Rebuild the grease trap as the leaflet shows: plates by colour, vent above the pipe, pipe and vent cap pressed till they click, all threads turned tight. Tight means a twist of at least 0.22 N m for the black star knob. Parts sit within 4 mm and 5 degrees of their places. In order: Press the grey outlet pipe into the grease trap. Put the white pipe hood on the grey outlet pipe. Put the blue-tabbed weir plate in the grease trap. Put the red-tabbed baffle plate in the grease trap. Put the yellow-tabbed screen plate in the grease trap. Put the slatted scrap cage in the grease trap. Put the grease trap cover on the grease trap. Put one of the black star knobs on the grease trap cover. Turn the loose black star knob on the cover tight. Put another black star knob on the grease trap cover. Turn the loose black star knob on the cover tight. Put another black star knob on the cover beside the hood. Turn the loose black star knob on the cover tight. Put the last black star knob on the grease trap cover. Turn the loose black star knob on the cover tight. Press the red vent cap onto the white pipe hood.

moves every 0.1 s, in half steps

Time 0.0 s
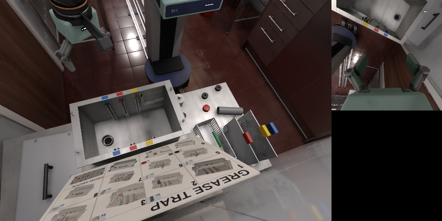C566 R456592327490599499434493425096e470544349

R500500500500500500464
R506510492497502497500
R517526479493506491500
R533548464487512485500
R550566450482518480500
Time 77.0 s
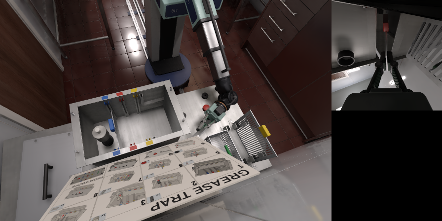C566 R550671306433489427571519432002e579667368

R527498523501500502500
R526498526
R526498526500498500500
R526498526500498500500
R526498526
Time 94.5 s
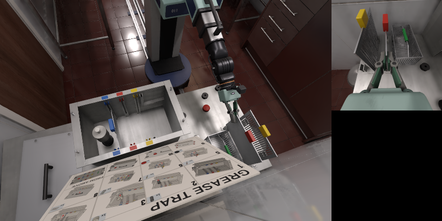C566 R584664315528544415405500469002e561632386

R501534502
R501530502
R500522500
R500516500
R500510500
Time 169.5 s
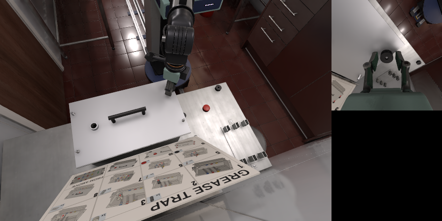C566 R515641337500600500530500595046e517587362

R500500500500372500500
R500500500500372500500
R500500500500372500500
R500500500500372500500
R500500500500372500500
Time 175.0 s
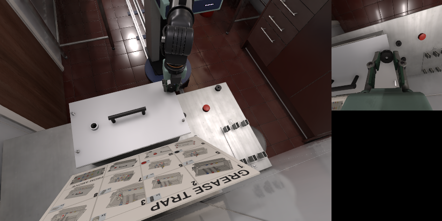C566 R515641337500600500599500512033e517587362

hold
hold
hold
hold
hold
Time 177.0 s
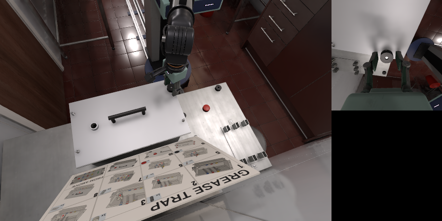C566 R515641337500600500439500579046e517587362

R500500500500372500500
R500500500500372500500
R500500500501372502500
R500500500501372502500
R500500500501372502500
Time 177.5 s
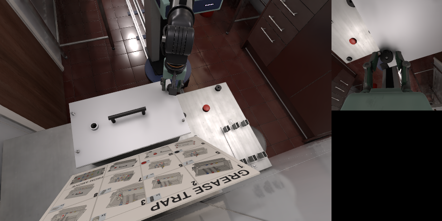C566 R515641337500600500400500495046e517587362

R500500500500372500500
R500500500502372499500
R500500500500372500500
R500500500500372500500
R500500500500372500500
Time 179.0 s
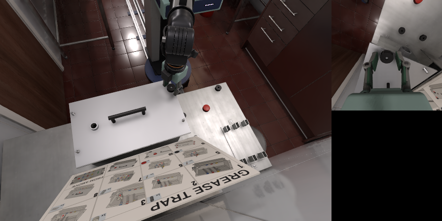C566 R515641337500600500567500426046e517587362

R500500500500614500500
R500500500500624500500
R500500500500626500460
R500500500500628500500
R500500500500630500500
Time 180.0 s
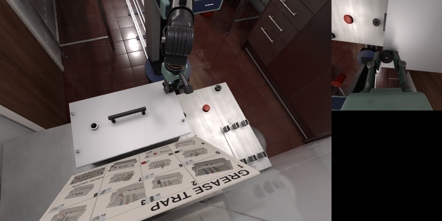C566 R515641337500600500408500461032e517587362

R500500500500628500500
R500500500498628501500
R500500500498630501500
R500500500500630500500
R500500500500628500500
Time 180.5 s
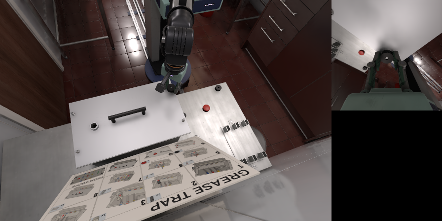C566 R515641337500600500416500554032e517588362

R500500500500628500500
R500500500500628500500
R500500500500628500500
R500500500500628500500
R500500500500630500500
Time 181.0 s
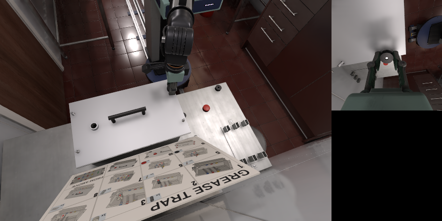C566 R515641337500600500496500600032e517588362

R500500500500630500500
R500500500500628500500
R500498500500628500500
R500498500500622500500
R500498500500586500500
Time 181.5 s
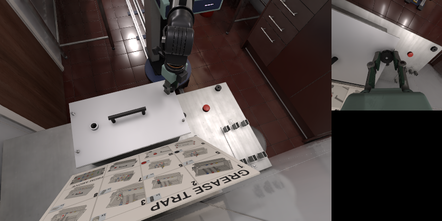C566 R515641337500600500573500568032e517588362

R500498500500544500500
hold
R500498500500504500500
hold
hold
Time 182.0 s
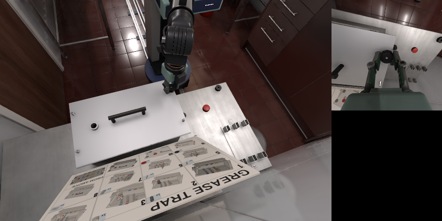C566 R515641337500600500585500553032e517588362

hold
hold
hold
hold
hold
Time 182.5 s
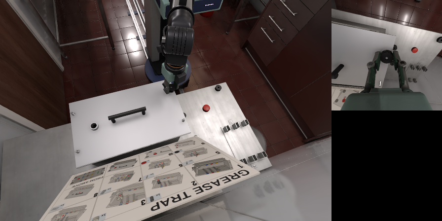C566 R515641337500600500585500553032e517588362

R500496500500524500500
R500496500500546500500
R500496500500542500500
R500496500500524500500
hold
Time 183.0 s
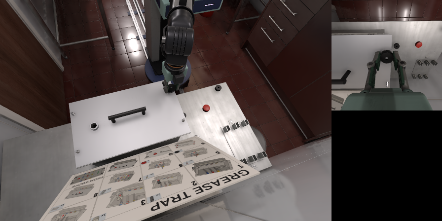C566 R515641337500600500594500534032e517588362

R500496500500504500500
hold
R500496500500506500500
R500496500500526500500
R500496500500546500500
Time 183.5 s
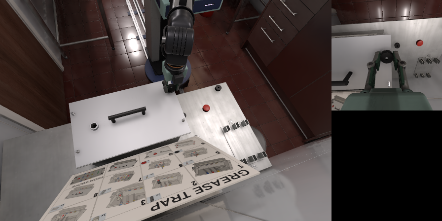C566 R515641337500600500597500526032e517588362

R500496500500542500500
hold
hold
hold
hold
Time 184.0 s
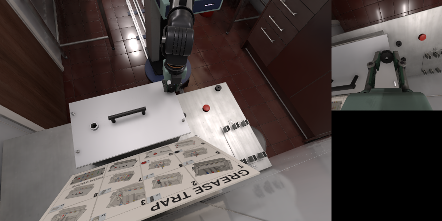C566 R515641337500600500599500513032e517588362

hold
hold
hold
hold
R500494500500502500520
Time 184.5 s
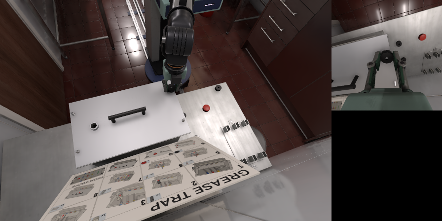C566 R515641337500600500599500512032e517588362

hold
hold
R501498502500502500500
hold
hold
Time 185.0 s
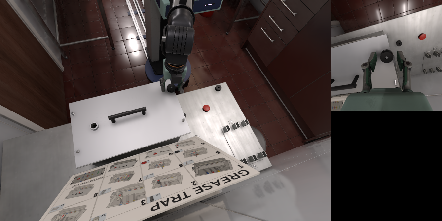C566 R515641337500600500599500511052e517587362

R500488500
R500464500
R505448505500492500500
R516444514499480498500
R527460523498468499500
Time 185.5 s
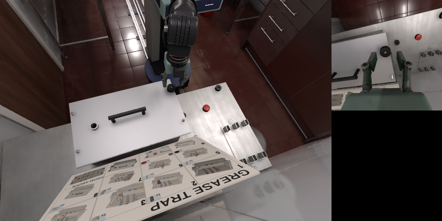C566 R516634338500600500599500516052e518581363

R534478532498460499500
R539496535498454499500
R541504534498452499500
R545512535499452498500
R549518534499452498500
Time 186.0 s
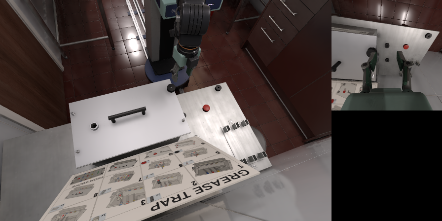C566 R525632346502600498586500551052e524580371

R555526534499452498500
R562534534499454498500
R572544534500454500500
R580552531500454500500
R586558532500452500500
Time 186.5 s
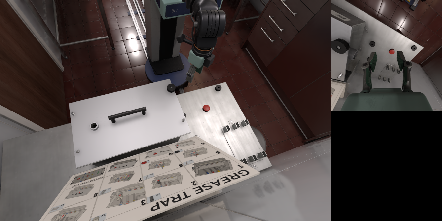C566 R540641354502600499563500578052e536587378

R588564531502452499500
R586564532502452499500
R583564530502452499500
R581560529500454500500
R579560530500454500500
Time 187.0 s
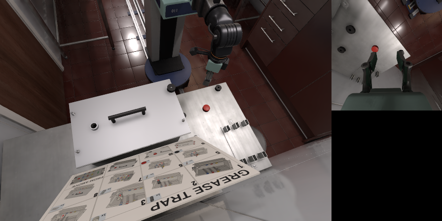C566 R559655360502600500532499595052e551598384

R575558529500452500500
R570556528500452500500
R566554527500452500500
R563552526500454500500
R559550525498454501500
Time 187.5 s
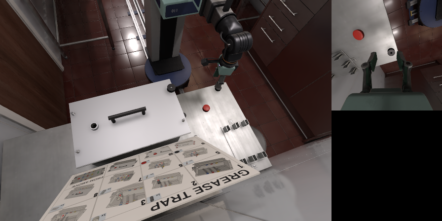C566 R574667366501600501496499600052e564608389

R557550523498454501500
R550542521498458501500
R540534518500466500500
R529522513500478500500
R514514506500488500500
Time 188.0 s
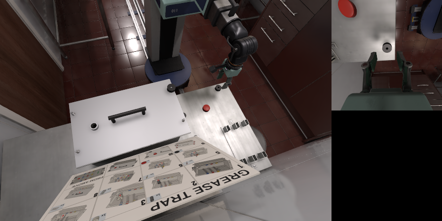C566 R583675370500600500470500595052e572615393

R507506502500494500500
hold
hold
hold
hold
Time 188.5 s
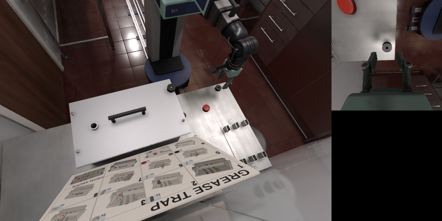C566 R583676370500600500468500595052e573616393

hold
R500502500
R500504500
hold
hold
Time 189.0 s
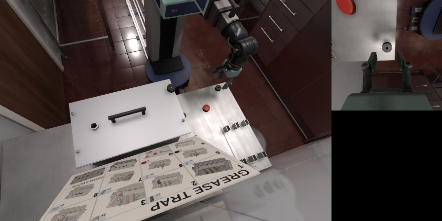C566 R583676370500600500468500595052e573616393

hold
R498518501
R498536501
R498550501
R500554500
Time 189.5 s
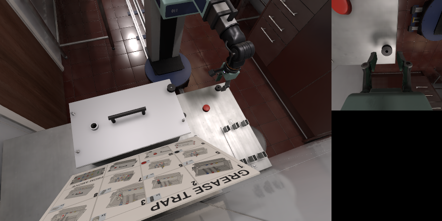C566 R583682370500600500468500595052e573620393

R500550500
R500544500
R500530500
R500518500
hold
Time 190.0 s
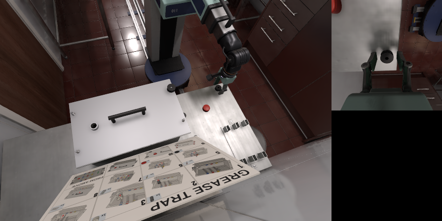C566 R583690370500600500468500595052e573627393

hold
hold
R500500500500498500460
R500500500500498500460
R500500500500500500460
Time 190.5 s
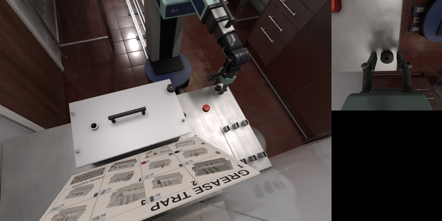C566 R583690370500600500468500595052e573628393

hold
hold
hold
R500500500500500500460
R500500500500500500490
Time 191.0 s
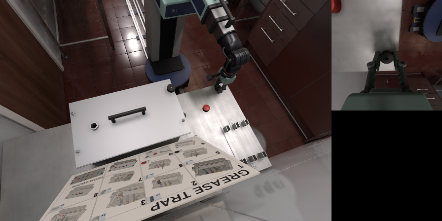C566 R583690370500600500468500595032e573628393

R500500500500500500490
R500500500500500500490
hold
hold
hold
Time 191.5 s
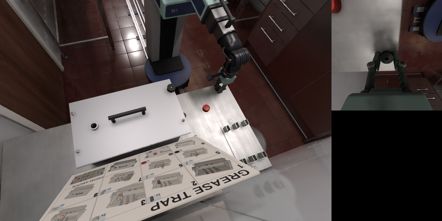C566 R583690370500600500468500595032e573628393

hold
R500478500
R498454499500498500500
R491430490500490500500
R479422479500480500500
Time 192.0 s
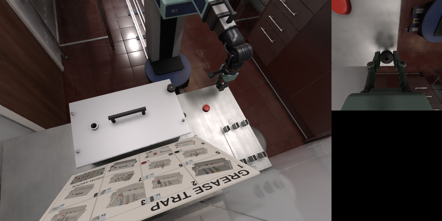C566 R582682369500600500465500594032e573622392

R467430464500470500500
R457444452500460500500
R453454445500456500500
R453458445500454500500
R453458445500454500500
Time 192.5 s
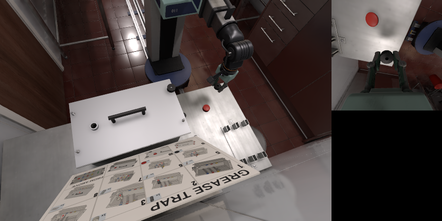C566 R573670359501600500439500579032e566612384

R451458445500454500500
R451458443501454502500
R451458445499454502500
R451460445498454501500
R451458445500454500500
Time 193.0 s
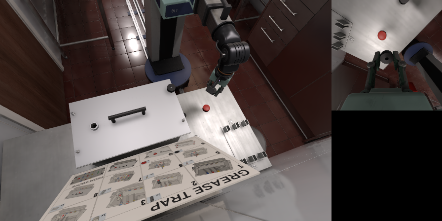C566 R563660347500600500415500553032e558604372

R451458445500454500500
R451458445501454502500
R451458445500454500500
R451458445498454501500
R453458445498454501500
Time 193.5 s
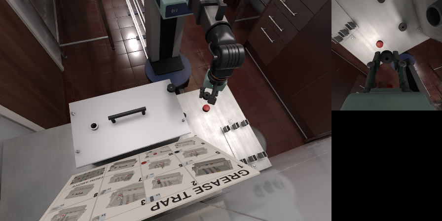C566 R552651335501600500402501520032e549596361

R451458445501454502500
R451458445501452502500
R451458443500454500500
R451458445500454500500
R453458445500454500500
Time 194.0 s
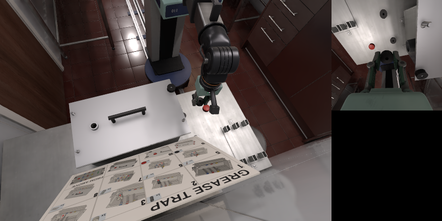C566 R541642323500600500401500485032e540589349

R453458445500454500500
R453458445498454501500
R451460445498454501500
R451458445500454500500
R454462449500456500500
